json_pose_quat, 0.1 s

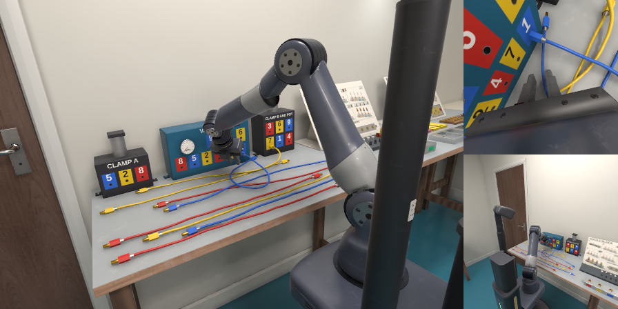R 592 80 42, 39 -45 -80, -76 -65 0, 22. Base. Camera -254 509 398, 85 -42 -33, -47 -88 -7
{"arm": {"position": [0.592, 0.080, 0.042], "rotation": [0.130, 0.863, -0.396, 0.285], "gripper": 0.022}, "base": [0.000, 0.000, 0.000]}

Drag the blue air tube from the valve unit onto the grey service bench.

{"arm": {"position": [0.593, 0.077, 0.024], "rotation": [0.129, 0.859, -0.413, 0.272]}}
